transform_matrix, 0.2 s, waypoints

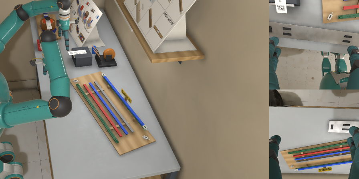R 351 -121 303, 0 0 -100, 0 100 0, 126, tips 0 -75 146, 12 74 147, -12 74 147. L 507 273 259, 0 0 -100, 0 -100 0, 126, tips 0 75 145, 12 -74 147, -12 -74 147. Base. Camera 152 -1319 1310, 36 67 -64, 92 -37 13
right matrix: -1.000 0.000 0.000 0.351 0.000 1.000 -0.001 -0.121 0.000 -0.001 -1.000 0.303; gripper: 0.126; thumb: 0.000 -0.075 0.146; index: 0.012 0.074 0.147; middle: -0.012 0.074 0.147
left matrix: 1.000 0.000 0.001 0.507 0.000 -1.000 -0.002 0.273 0.001 0.002 -1.000 0.259; gripper: 0.126; thumb: 0.000 0.075 0.145; index: 0.012 -0.074 0.147; middle: -0.012 -0.074 0.147
base: 0.000 0.000 0.000

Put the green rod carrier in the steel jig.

right matrix: -1.000 0.000 0.000 0.351 0.000 1.000 0.000 -0.121 0.000 0.000 -1.000 0.303
left matrix: 1.000 0.000 0.000 0.507 0.000 -1.000 -0.001 0.272 0.000 0.001 -1.000 0.259
base: 0.021 -0.031 0.042
